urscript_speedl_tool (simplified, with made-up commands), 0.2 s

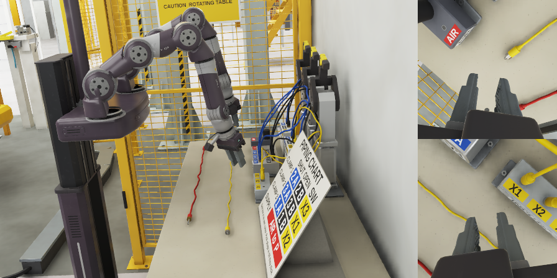R 58 601 1526, 27 94 21, 73 -6 -68, 25. L 58 564 1874, 15 95 29, -85 27 -45, 25. Base. Camera 702, -3 31 95, 100 8 0

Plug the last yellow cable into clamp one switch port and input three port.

right: speedl(in_tool([-0.146, 0.088, -0.022, -0.14, -0.44, -0.40]), a=5)
right: rq_move(187)
left: speedl(in_tool([0.036, 0.051, 0.051, -0.02, -0.40, 0.62]), a=5)
left: rq_move(186)
set_base([0.000, 0.000, 0.00])
